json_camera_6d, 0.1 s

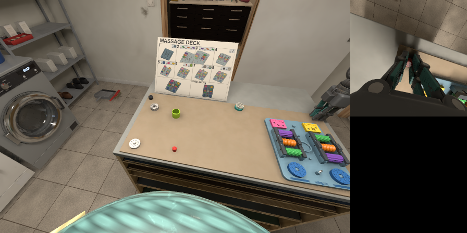R 695 -5 703, 0 68 73, -17 72 -67, 14. Camera 541, 0 -69 -73
{"arm": {"position": [0.695, -0.005, 0.703], "rotation": [0.985, 0.127, -0.120, -0.175, 0.721, -0.670], "gripper": 0.014}}

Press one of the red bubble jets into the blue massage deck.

{"arm": {"position": [0.693, -0.019, 0.685], "rotation": [0.985, 0.126, -0.122, -0.175, 0.722, -0.670], "gripper": 0.009}}
